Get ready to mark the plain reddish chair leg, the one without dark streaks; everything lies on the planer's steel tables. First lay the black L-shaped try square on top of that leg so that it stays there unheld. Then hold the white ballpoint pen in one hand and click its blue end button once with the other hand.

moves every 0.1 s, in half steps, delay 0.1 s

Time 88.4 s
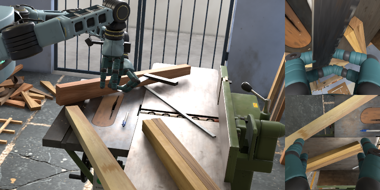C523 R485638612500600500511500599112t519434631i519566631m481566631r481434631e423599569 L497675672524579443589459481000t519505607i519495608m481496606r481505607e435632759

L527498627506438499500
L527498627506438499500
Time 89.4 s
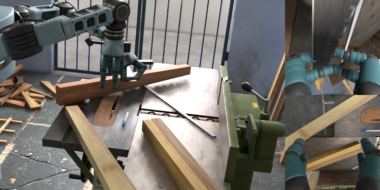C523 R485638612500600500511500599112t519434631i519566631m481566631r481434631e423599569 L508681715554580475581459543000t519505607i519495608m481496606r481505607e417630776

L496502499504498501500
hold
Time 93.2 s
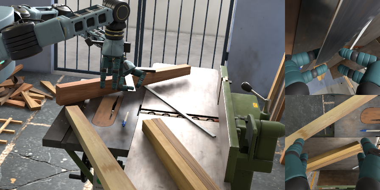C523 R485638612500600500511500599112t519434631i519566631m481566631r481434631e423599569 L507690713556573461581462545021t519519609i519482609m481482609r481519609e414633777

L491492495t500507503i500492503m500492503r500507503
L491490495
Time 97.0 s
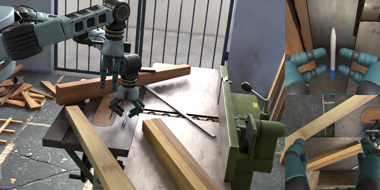C523 R485638612500600500511500599112t519434631i519566631m481566631r481434631e423599569 L498703674500600500599500490021t519519609i519482609m481481609r481519609e447635731

L498516502
hold
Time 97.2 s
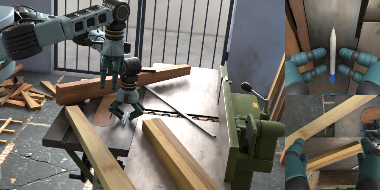C523 R485638612500600500511500599112t519434631i519566631m481566631r481434631e423599569 L498705674500600500599500490021t519519609i519482609m481481609r481519609e447636730

hold
Lt500496500i500505500m500505500r500496500
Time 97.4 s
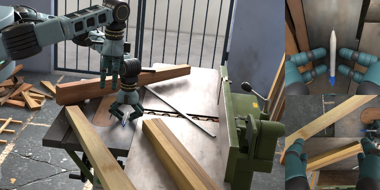C523 R485638612500600500511500599112t519434631i519566631m481566631r481434631e423599569 L498706674500600500599500490021t519519609i519482609m481481609r481519609e447637730

hold
Lt500496501r500496501
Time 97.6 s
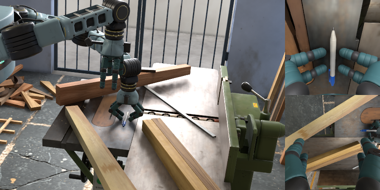C523 R485638612500600500511500599112t519434631i519566631m481566631r481434631e423599569 L498706674500600500599500490020t519518609i519482609m481482609r481518609e447637730

Lt500496501i500504501m500504501r500496501
Lt500496501i500504501m500504501r500496501
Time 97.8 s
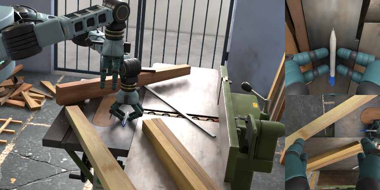C523 R485638612500600500511500599112t519434631i519566631m481566631r481434631e423599569 L498706674500600500600500490013t519515608i519486608m481486608r481515608e447637730

Lt500495500i500505500m500505500r500495500
Lt500495500i500505500m500505500r500495500
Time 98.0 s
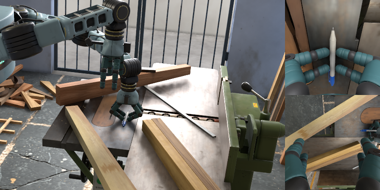C523 R485638612500600500511500599112t519434631i519566631m481566631r481434631e423599569 L498706674500600500599500490009t519512609i519488609m481488609r481513609e447637730

Lt500500501i500501500m500501500r500499500
Lt500496496i500508494m500508494r500492494
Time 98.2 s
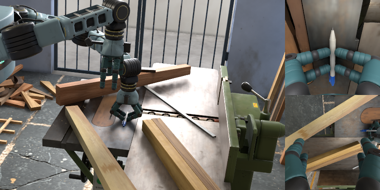C523 R485638612500600500511500599112t519434631i519566631m481566631r481434631e423599569 L498706674500600500599500490005t519510609i519489609m481489609r481511609e447637730

Lt500490491i500516486m500515486r500485486
Lt500487487i500520480m500520480r500480480
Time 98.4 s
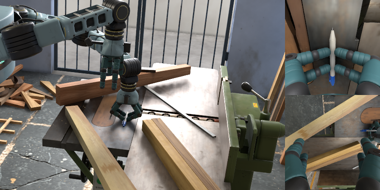C523 R485638612500600500511500599112t519434631i519566631m481566631r481434631e423599569 L498706674500600500599500490005t519510609i519490609m481490609r481511609e447637730

Lt500488490i500518483m500518483r500482483
Lt500490492i500515486m500515487r500485487
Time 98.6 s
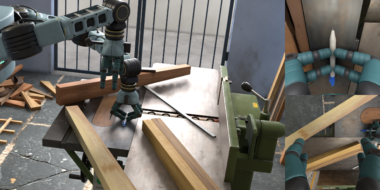C523 R485638612500600500511500599112t519434631i519566631m481566631r481434631e423599569 L498706674500600500600500490000t519508606i519492607m481492606r481508606e447637730

Li500516486r500484487
Li500516485m500516486r500484486
Li500517485
Rt500501500
Rt500515506i500493503m500493503r500507503
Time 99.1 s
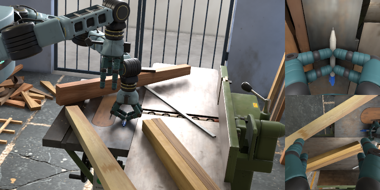C523 R485638612500600500511500599112t519434631i519566631m481566631r481434631e423599569 L498706674500600500600500490000t519509607i519492607m481492607r481509607e447637730

Rt500544509i500477508m500477508r500523508
Rt500569502i500458509m500458509r500542509
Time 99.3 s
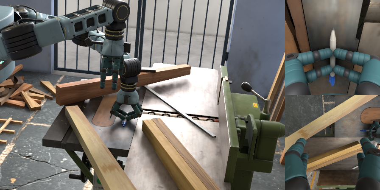C523 R485638612500600500511500599105t519442635i519563633m481563633r481437633e423599569 L498706674500600500600500490000t519509607i519492607m481492607r481509607e447637730

Rt500583483i500450505m500450505r500550505
Rt500561478i500465502m500465502r500535502
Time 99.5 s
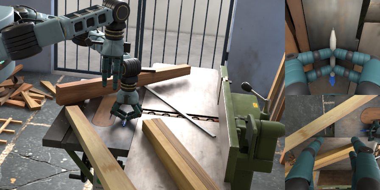C523 R485638612500600500511500599037t519487639i519540640m481540640r481460640e423599569 L498706674500600500600500490000t519509607i519492607m481492607r481509607e447637730

Rt500533482i500482500m500482500r500518500
Rt500516489i500485499
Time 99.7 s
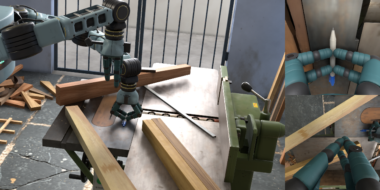C523 R485638612500600500511500599000t519518630i519529641m481517640r481483640e423599569 L498706674500600500600500490000t519509607i519492607m481492607r481509607e447637730

Rt498508494i500480497m500495498r500505498
Rt493500498i500479490m500496490r500504490
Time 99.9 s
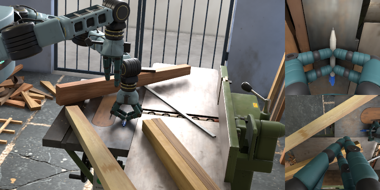C523 R485638612500600500511500599000t519519629i519530641m481514640r481486640e423599569 L498706674500600500600500490000t519509607i519492607m481492607r481509607e447637730

Rt487489500i500483476m500498476r500502476
Rt486484501i500485468m500499469r500501469
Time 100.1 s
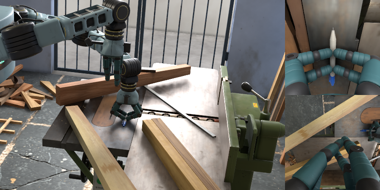C523 R485638612500600500511500599000t517517630i519527641m481511639r481489639e423599569 L498706674500600500600500490000t519509607i519492607m481492607r481509607e447637730

Rt491486501i500492474m500504473r500496473
Rt497493500i500498482
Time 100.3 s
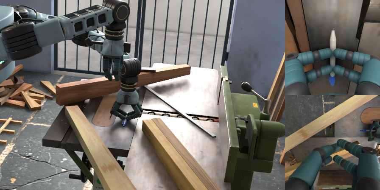C523 R485638612500600500511500599000t505506631i519514620m481509617r481491617e423599569 L498706674500600500600500490000t519509607i519492607m481492607r481509607e447637730

Rt497497500i500502493
Ri500502498
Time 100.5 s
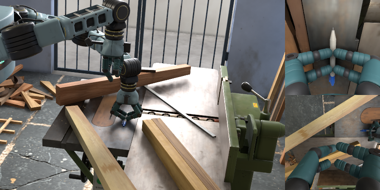C523 R485638612500600500511500599000t504502631i519514611m481512607r481488607e423599569 L498706674500600500600500490000t519509607i519492607m481492607r481509607e447637730

Ri500500497 L498500500
R501500508504498497500t499501500i500499497 L498492500
R504502516510494497500t499500500 L498478500
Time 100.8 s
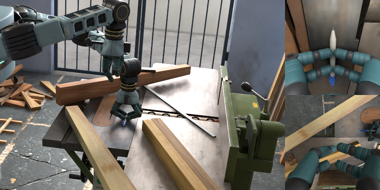C523 R485638612500600500511500599000t502501631i519515609m481513606r481487606e423599569 L498706674500600500600500490000t519509607i519492607m481492607r481509607e447637730

R509504533519488493500i500499498 L498460500
R513504549529482492500t499499501 L496444501496500501500
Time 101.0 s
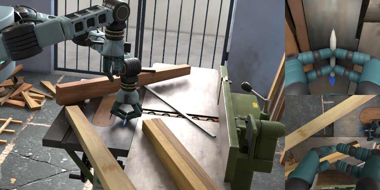C523 R485639613501600502510498600000t502501631i519514607m481513606r481487606e423599569 L498705674500600500599500490000t519509607i519492607m481492607r481509607e447636730

R518508564537476488500i500499499 L496424503490500502500
R524510575544472485500 L498406502480500501500
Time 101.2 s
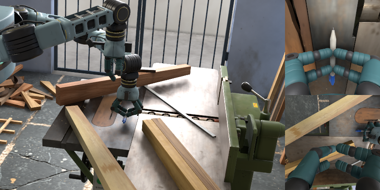C523 R486639617502600509505491599000t502501632i519513606m481513606r481487606e424601568 L498701674500600499599500490000t519509607i519492607m481492607r481509607e447634731

R527512583548470485500 L499392504470500503500e492466544
R527512585548468485500 L499386504460500504500e489466550
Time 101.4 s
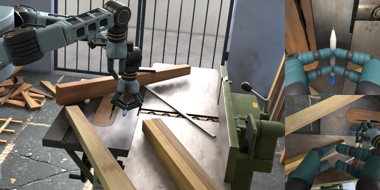C523 R489640623505598521496479598000t501500632i519513606m481513606r481487606e425603568 L498693674500600495599500490000t519509607i519492607m481492607r481509607e447632734

R525516587546470485500 L499396506453500507500e484482553
R526520589544472485500 L499414506445500508500
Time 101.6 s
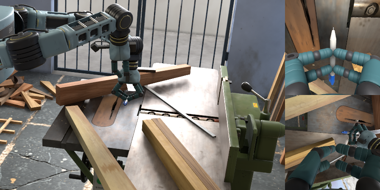C523 R491641631506593535486466593000t501500632i519513606m481513606r481487606e426607569 L498684674499599484600499490000t519509607i519492607m481492607r481509607e446629739

R521528586535480489500 L499438506442500507500
R516534577525486492500 L499458506446500506500i500517483m500516484r500483484
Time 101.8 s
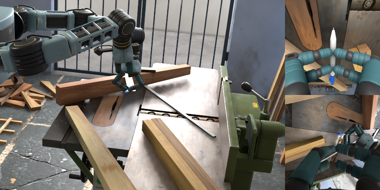C523 R493642638506588547477455586000t501500632i519513606m481513606r481487606e428611570 L498675674497595470600500490000t519509607i519493607m481492607r481509607e444628744

R509532559 L499474504458500504500
R504524540 L498484502470500505500
